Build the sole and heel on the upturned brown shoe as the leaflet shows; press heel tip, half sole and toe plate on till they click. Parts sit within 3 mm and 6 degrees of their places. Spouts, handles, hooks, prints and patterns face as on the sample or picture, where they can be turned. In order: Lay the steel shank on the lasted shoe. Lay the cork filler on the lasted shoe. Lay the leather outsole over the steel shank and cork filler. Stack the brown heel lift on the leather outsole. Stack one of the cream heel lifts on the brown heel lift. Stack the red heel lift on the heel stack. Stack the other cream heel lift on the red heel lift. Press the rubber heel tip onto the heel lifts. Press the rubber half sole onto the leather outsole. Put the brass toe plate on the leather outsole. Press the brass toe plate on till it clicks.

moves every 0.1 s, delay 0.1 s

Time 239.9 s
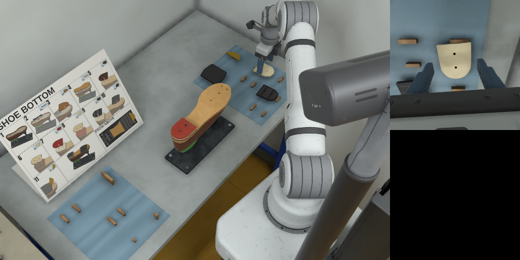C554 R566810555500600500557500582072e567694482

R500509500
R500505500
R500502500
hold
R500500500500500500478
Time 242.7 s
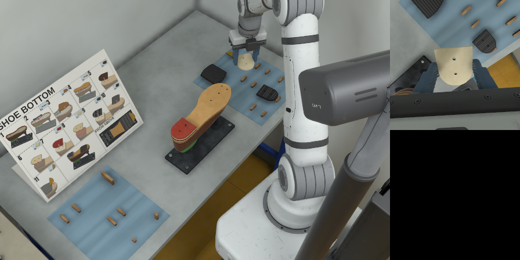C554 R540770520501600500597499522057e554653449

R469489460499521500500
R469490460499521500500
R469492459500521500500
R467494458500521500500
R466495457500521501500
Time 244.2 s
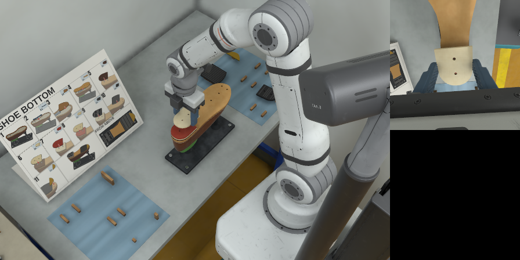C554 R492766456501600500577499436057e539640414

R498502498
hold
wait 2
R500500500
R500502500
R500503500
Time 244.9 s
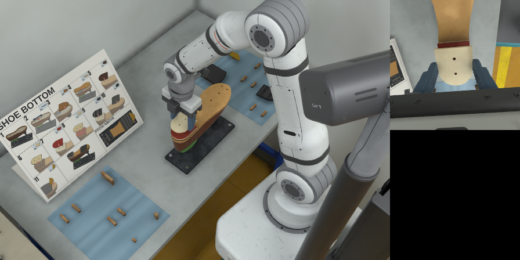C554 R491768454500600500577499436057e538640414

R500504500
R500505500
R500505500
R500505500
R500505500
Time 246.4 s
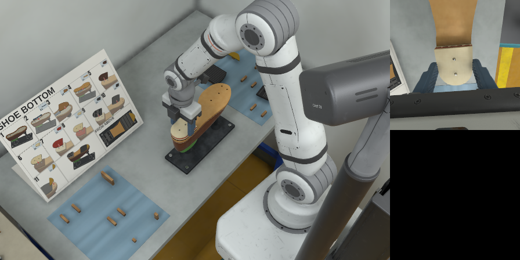C554 R490774454500600500577500436057e534642417

R500501500500501500508
hold
hold
hold
hold
hold
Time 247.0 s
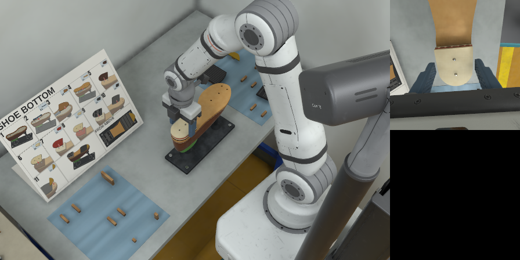C554 R490775454500600500576500435065e533643417

hold
R500493500
R502485501500499500507
R507474506500496500500
R515469513500493500500
R526471524500487500500
R535479532500483500500
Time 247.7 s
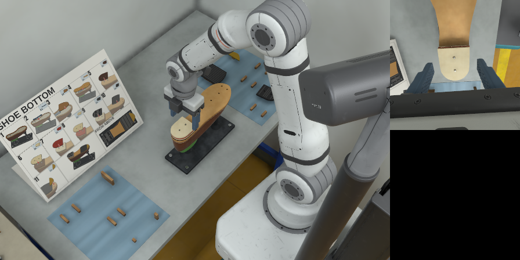C554 R493766456500600500579500439072e540639414

R539488535500480500500
R538494535500479500500
R537498533500479499500
R536501533500479499500
R536503532501480500500
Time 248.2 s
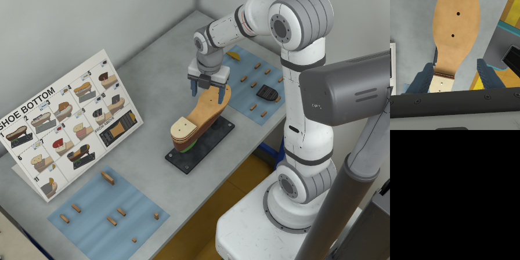C554 R511759473500600499595500469072e549638416

R535505531501480500500
R534506530501479500500
R532509530500479499500
R532510529500479499500
R532511529500479499500
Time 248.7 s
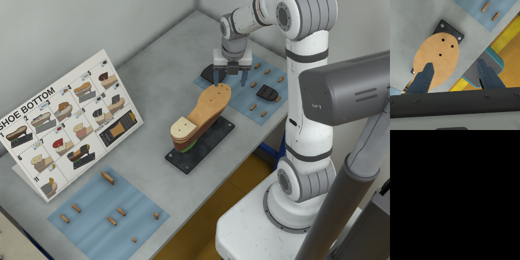C554 R528762489500600500600500504072e553640425

R532513528500479500500
R532515528500480500500
R531517528501480500500
R531519528501479500500
R531522527501479500500
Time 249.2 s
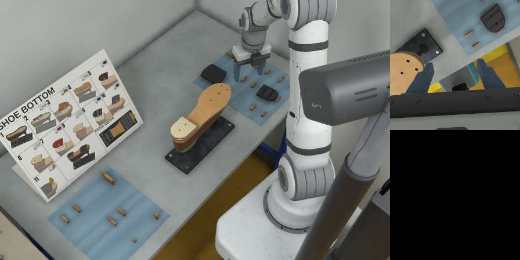C554 R544769503500600500592500539072e557646438

R530525528500479500500
R529529526500480499500
R528533525500480499500
R526539523501480500500
R524545521501480500500
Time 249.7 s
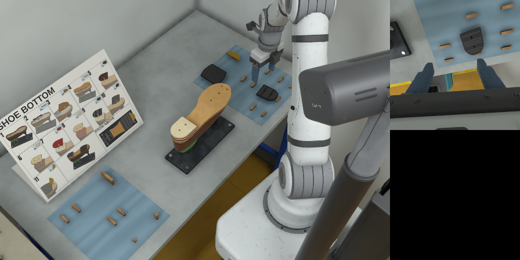C554 R559783517500600499572500569072e563656454

R518549515501485500500
R511547510500492500500
R505536505500497500500
R502523502
R500510500
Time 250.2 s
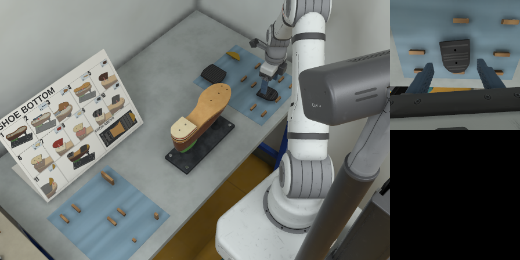C554 R567805524500600499555501583072e567672469

hold
hold
hold
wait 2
R500506500
R501513500
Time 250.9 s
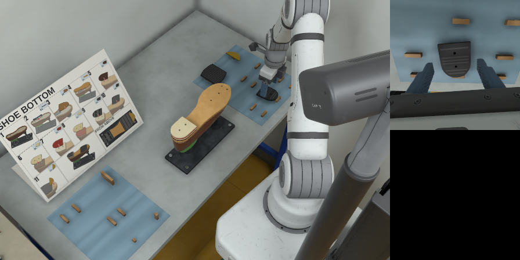C554 R567808525500600500555500583072e567674470

R501516500
R500513500
R500508500
R500505500
R500503500
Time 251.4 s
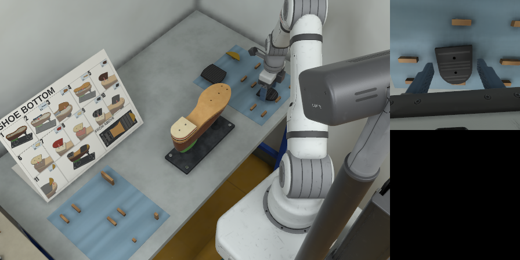C554 R567814525500600500555500583072e567678473

hold
hold
R500499500500500500474
hold
hold
hold
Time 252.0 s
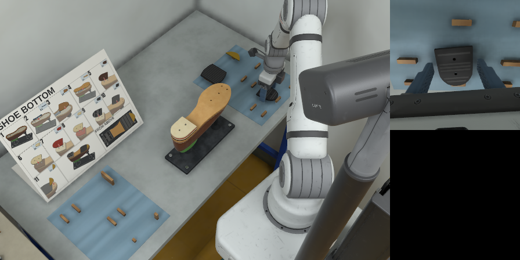C554 R567814525500600500555500583069e567678473

hold
hold
hold
hold
R500494500
R500485499500501500500
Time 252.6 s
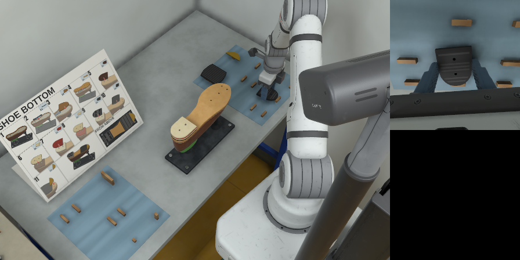C554 R567814525500600500555500583054e567678473

R499470498500504500500
R497458497500508500500
R493449494500513500500
R489448490500517500500
R484451485500519500500
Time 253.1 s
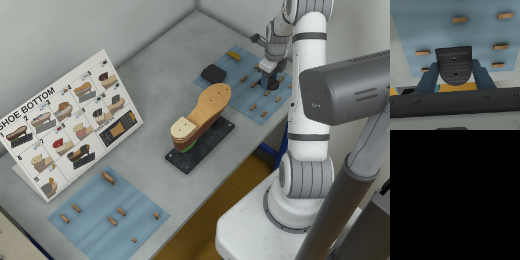C554 R565796523500600500566500575054e566667465

R480456482500520500500
R477462479499520500500
R474467477499520500500
R473472476499520500500
R471475475500521500500
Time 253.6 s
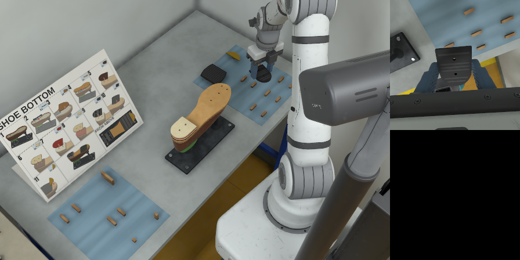C554 R554776513500600500588500548054e561653449

R470479473500521500500
R469482472500520500500
R469486472500520500500
R469488472500520501500
R468490471500521501500
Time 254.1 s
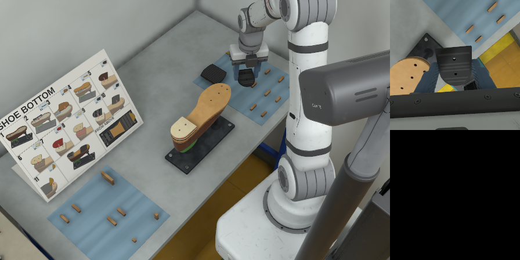C554 R539766499501600501599499514054e556644435

R467491471499521500500
R467494470499520500500
R466496470500520500500
R466497469500520501500
R465499468500520501500
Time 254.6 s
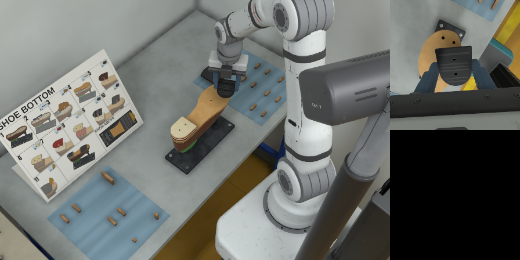C554 R522763483501600500598499478054e551640424

R464501467500520501500
R462502466500521500500
R460504464499521500500
R460508463499519500500
R462511465500515501500
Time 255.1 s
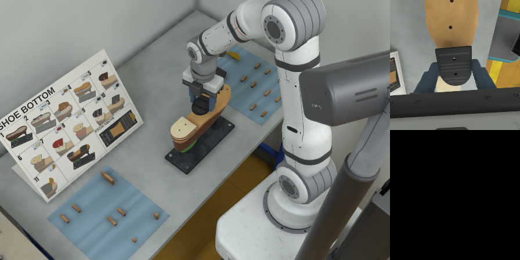C554 R504764466501600500584499445054e545639417

R465513469500510501500
R475513478
R485511487
R494506495
R498502498
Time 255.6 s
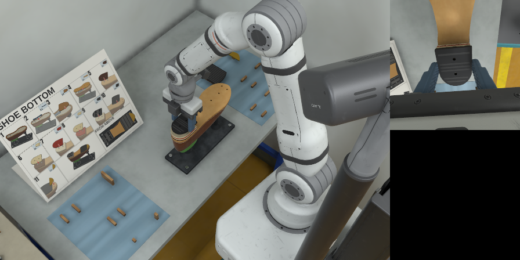C554 R491770454500600500577500436055e537641415

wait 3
R500500500
R500502500
R500503500
R501504500
R501504500
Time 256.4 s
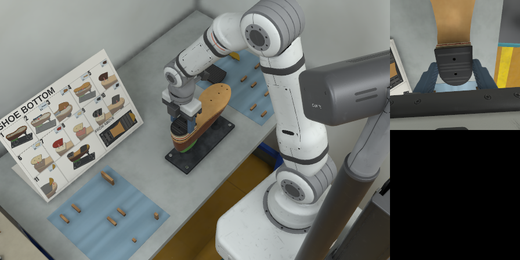C554 R490771454500600500577500436057e536641415

R501505500
R500504500
hold
R500500500
hold
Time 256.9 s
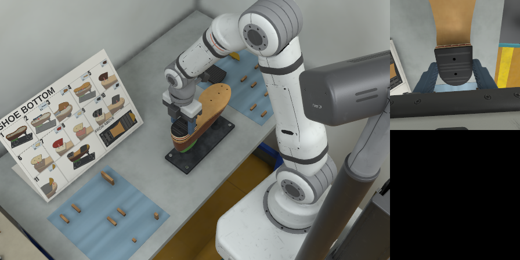C554 R491773454500600500577500436057e535642416

hold
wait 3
R500504500
R500508500
R500511500
R500514500
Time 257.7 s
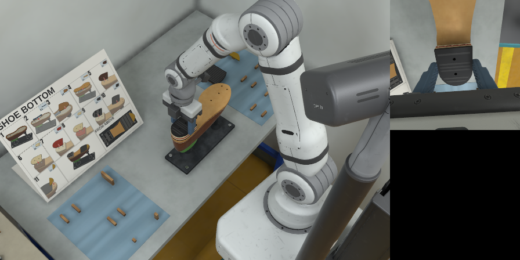C554 R491773454499600500577501436057e535642416

R500515500
hold
hold
R500509500
R500505500
R500502500
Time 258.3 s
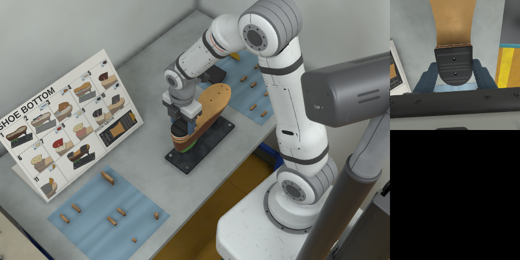C554 R491773454500600501577501436057e534642416

R500501500499500500510
R500501500499500500509
hold
hold
hold
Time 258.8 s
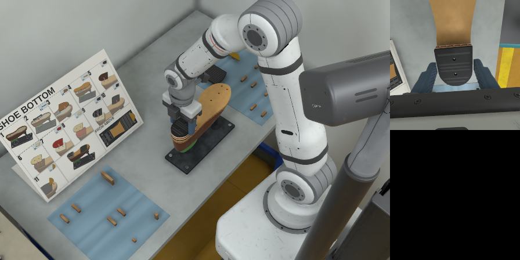C554 R491773454500600500577500436066e535642416

hold
R500493500
R501486503500500500525
R505478514500496500500
R509476528500491500500
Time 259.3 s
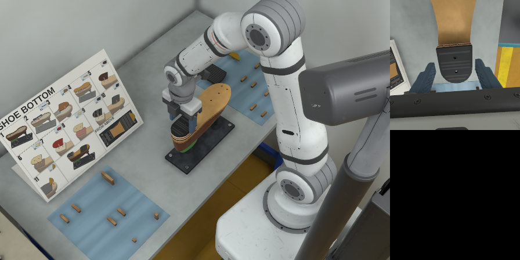C554 R491770455500600500577500436070e536641415

R512480542500485500500
R514488548500481500500
R515495550500480499500
R515499549500480499500
R514502547500479500500
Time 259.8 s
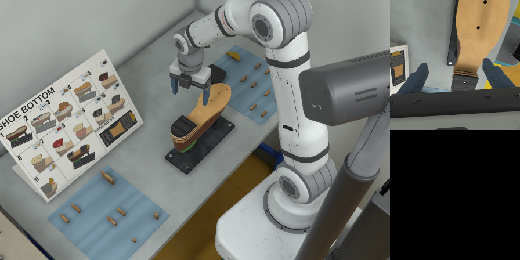C554 R497762476500600500592500460091e540642421

R513504545500479500500
R513505544501479500500
R513507543501479500500
R513509542501479500500
R513510542500480500500
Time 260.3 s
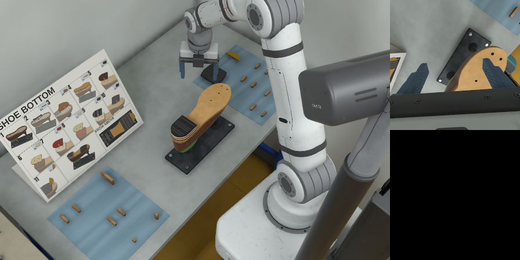C554 R503765499500600500600500496091e540648435

R512512541500480500500
R512514541500479500500
R512516540501479500500
R512517540501479500500
R512520539501480500500
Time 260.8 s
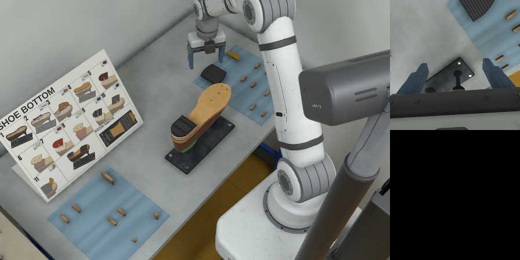C554 R509771520500600500595500532091e540658450

R512523539500480500500
R512528538500480500500
R512532537500479500500
R510538534501479500500
R509543531501481500500
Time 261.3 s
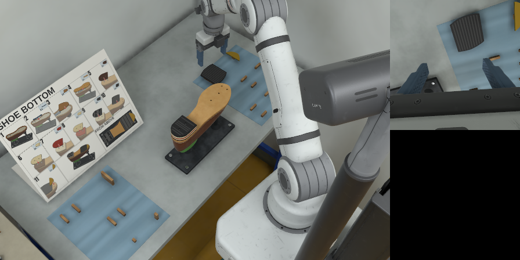C554 R515785539500600499577500564091e540673465

R507547523501486500500
R505547515501491500500
R502536507
R501523503
R500510500500500500500
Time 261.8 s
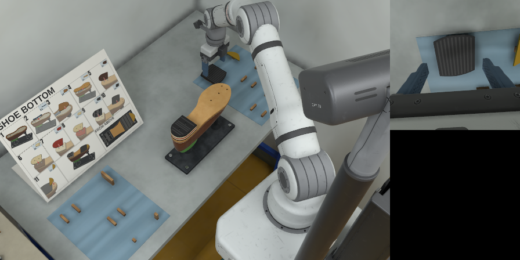C554 R517806548500600500564500577091e540692477

hold
hold
R500500500
hold
R500503500500500500497
R500509500500500500497
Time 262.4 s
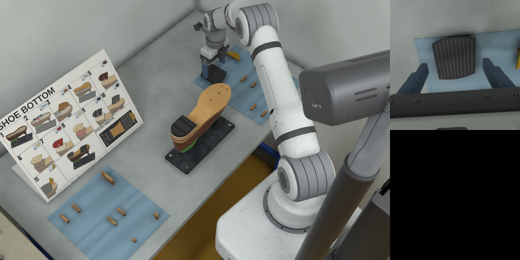C554 R517808548500600500564500577091e539694477

R500514500
R500515500
R500511500
R500506500
R500503500
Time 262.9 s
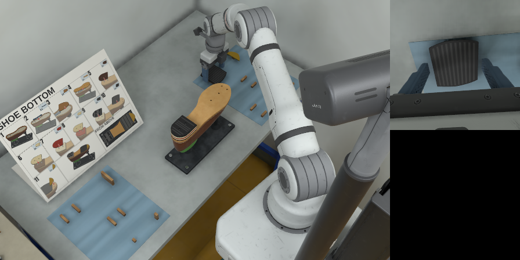C554 R517814549501600500564500577088e539698479

hold
R500500500500500500476
hold
hold
hold
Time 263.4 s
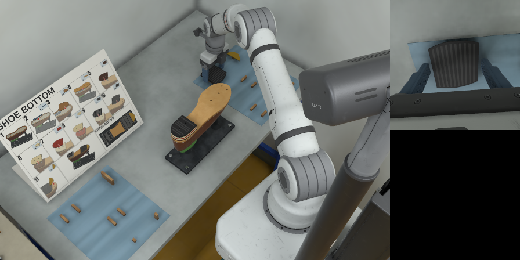C554 R517814549501600500564500577081e539698479

hold
hold
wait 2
R500493499
R500485499
R500470498
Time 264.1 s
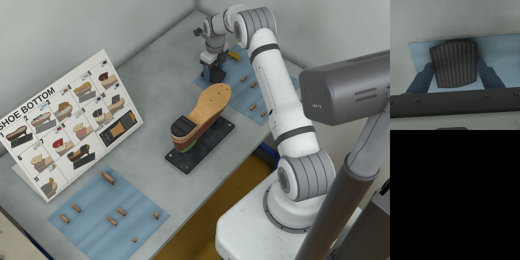C554 R517814549501600500564500577072e539698479

R500458495
R500448489
R500446481
R499447473
R498450467
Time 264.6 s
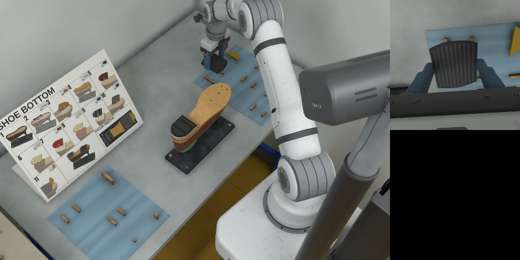C554 R517793544500600500564500577072e541682471

R498455461
R498460456
R498465452
R498469449
R497474446
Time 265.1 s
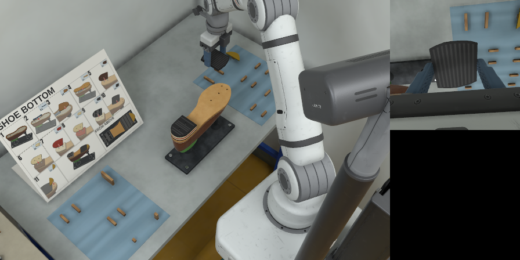C554 R517771524500600500564499577072e543659453

R497480444
R497487442
R497495443
R498507448
R498517458
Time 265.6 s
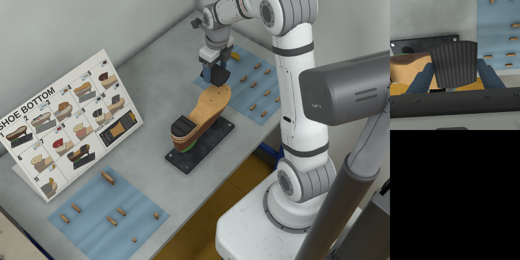C554 R516762496500600500564499577072e546644432

R499520474
R499517488
R500510497
hold
hold
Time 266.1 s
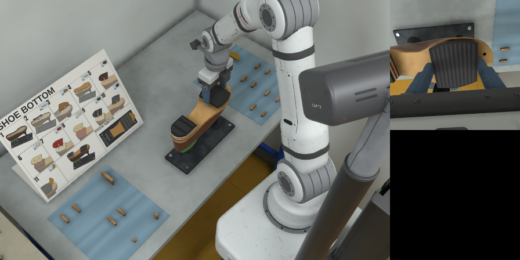C554 R515770484501600500564500577073e545643429

hold
hold
R500500500
R501502500
R501503500
R501504500
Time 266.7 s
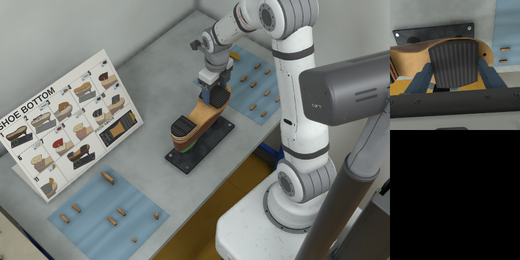C554 R515771484501600500564500577075e545644429

R500504500
R500505499
R500504500
hold
R500500500
hold
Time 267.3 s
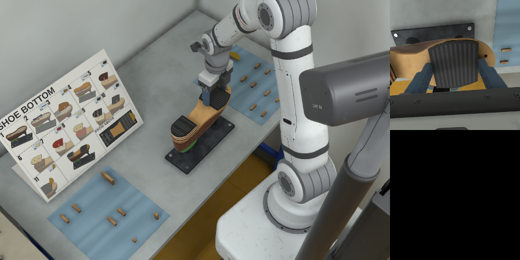C554 R515772484501600500564500577076e544644430

hold
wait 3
R500504500
R500508500
R500511500
R500514500
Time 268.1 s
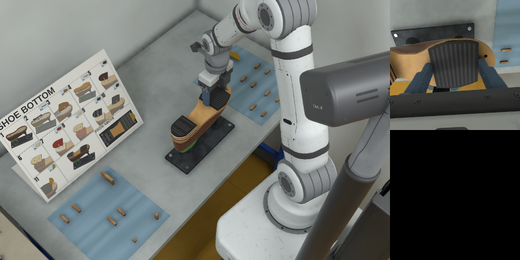C554 R515772484500600500564500577076e544644431

R500514500
R500514500500500500500
hold
hold
R500509500
R500504500
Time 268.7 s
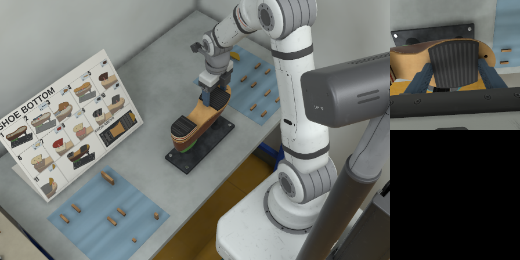C554 R515773484500600501564500577076e544644431

R500502500
R500501500500500500510
R500500500500500500507
hold
hold
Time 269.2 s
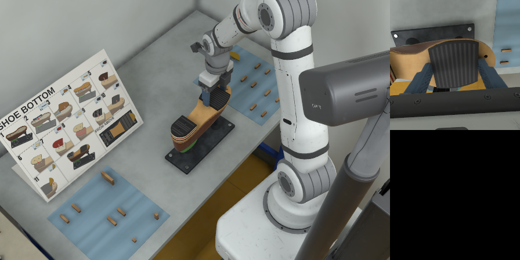C554 R515773484500600501564500577079e545644430

hold
hold
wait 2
R500495500
R501488502500500500460
R503481510500500500460
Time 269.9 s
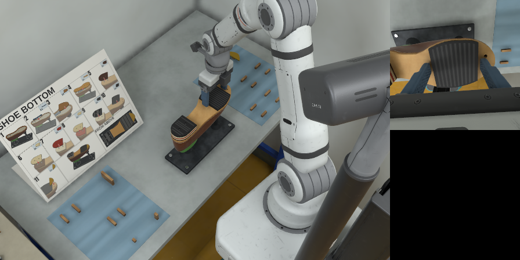C554 R515772484500600500564500577083e545644430

R506479521500500500460
R510485536
R513494547500500500468
R515503553
R515508554
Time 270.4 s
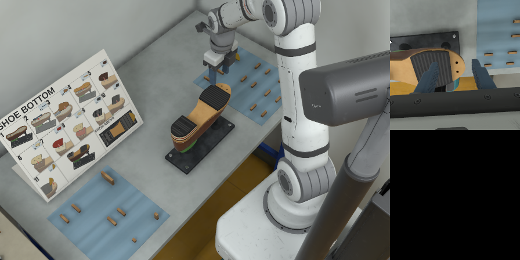C554 R520765500500600500564500577050e547645433

R515513553
R514515552
R514518551
R514519551
R514521550
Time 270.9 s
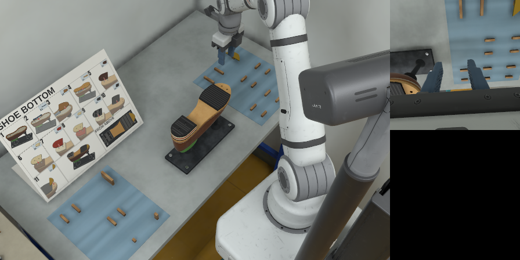C554 R527772526500600500564500577041e548657452

R514523550
R514525548
R514526548
R513527547
R512529546
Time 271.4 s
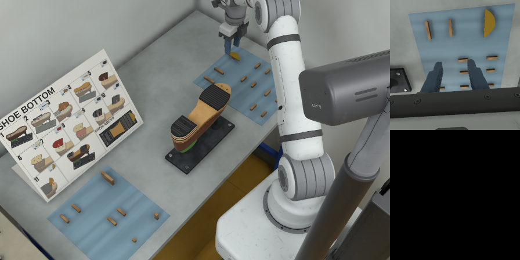C554 R533784551500600500564500577041e549677471

R512533544
R512535541
R510537534
R506536525
R503528514
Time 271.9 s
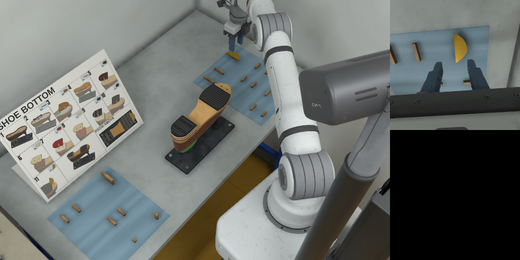C554 R539801571500600500564500577041e552707485

R501519506
R500508501
R500503499500500500500
hold
hold
hold
